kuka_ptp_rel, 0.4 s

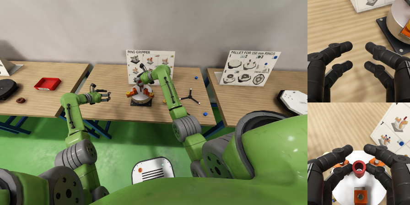R joints -6 -9 81 36 54 -80 73, 667 -19 216, 56 53 -63, 69 -72 1, 16, tips 18 -16 147, 18 16 146, -18 17 147, -18 -17 147. L joints 20 -16 93 15 67 -79 46, 641 229 141, 61 -46 -64, -60 -80 0, 19, tips 18 18 147, 18 -18 147, -18 -18 147, -18 18 146. Torso joints 758. Base. Camera 103 -14 743, 55 -12 -83, -21 -98 0

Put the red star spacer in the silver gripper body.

R: PTP_REL {A1 0.20, A2 -0.24, A3 -0.78, A4 0.15, A5 0.35, A6 1.01, A7 -0.95}
R: GRIP(16.4)
R: SET_middle({middle_x 0.0, middle_y -1.0, middle_z 0.0})
R: SET_ring({ring_x 0.0, ring_y 1.0, ring_z 0.0})
L: GRIP(19.9)
